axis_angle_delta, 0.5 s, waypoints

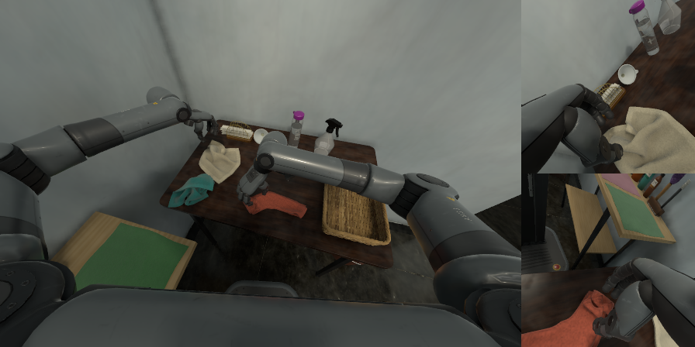R 441 34 799, 10 -15 -98, -52 84 -18, 43, tips 17 17 124, 26 77 125, 6 77 125, -15 77 121. L 675 247 878, -1 -1 -100, -85 53 0, 41, tips 17 -18 124, 26 -76 125, 6 -76 125, -15 -76 121. Base. Head 3 53. Camera 124 4 1356, 60 3 -80, 5 -100 0

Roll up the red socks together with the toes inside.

right position: -1.0 2.5 -2.4; rotation: -0.86 -0.50 -0.10 5.7; gripper: 3.1; thumb: 0.0 0.9 -0.1; index: 0.0 -0.6 -0.1; middle: 0.0 -0.4 -0.1; ring: 0.0 -0.4 0.0
left position: 0.0 0.0 0.0; rotation: 0.60 -0.57 0.56 0.2; gripper: 4.1; thumb: 0.0 0.0 0.0; index: 0.0 0.1 0.0; middle: 0.0 0.0 0.0; ring: 0.0 0.0 0.0
base: 0.0 0.0 0.0
head: -0.3 -0.5
